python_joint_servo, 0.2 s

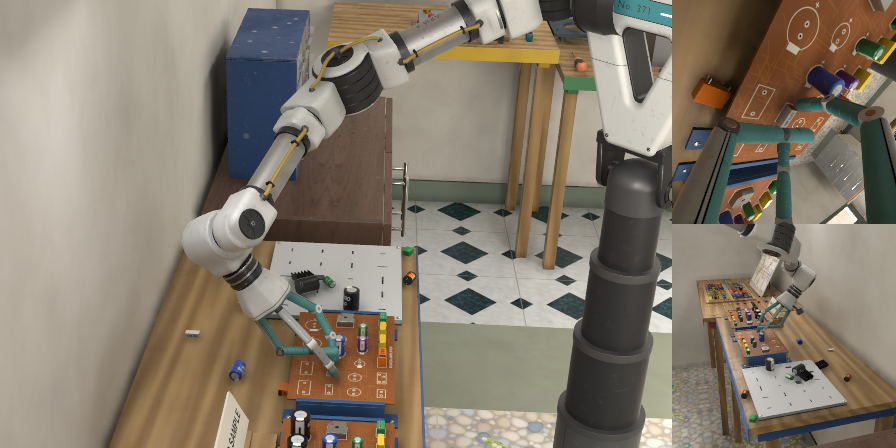R joints 62 33 -86 55 113 -84 -120, 522 -213 37, -43 45 -78, -56 55 62, 39, tips 0 29 180, 20 11 200, -23 13 199. Torso joints 522. Base. Camera 1498 844 1033, -61 -65 -45, -74 67 2
arm.servo_j([1.090, 0.579, -1.497, 0.957, 1.964, -1.475, -2.101])
arm.gripper.move(0.039)
arm.move_thumb(0.000, 0.029, 0.180)
arm.move_index(0.020, 0.011, 0.200)
arm.move_middle(-0.023, 0.013, 0.199)
torso.move(0.522)
base.move(0.000, 0.000, 0.000)

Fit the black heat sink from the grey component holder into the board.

arm.servo_j([1.111, 0.647, -1.493, 1.068, 1.971, -1.471, -2.019])
arm.move_thumb(0.000, 0.030, 0.180)
